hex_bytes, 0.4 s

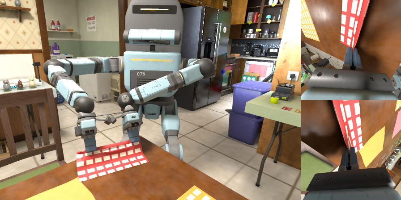R -217 393 618, 25 81 -52, 35 -58 -73, 2. L -57 393 696, 25 82 -52, -36 58 73, 2. Camera 1192, 1 30 95, 100 -2 0

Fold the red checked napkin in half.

80863C8A77268077FBD4C7FF9C18AC8EF80C7F7D4F
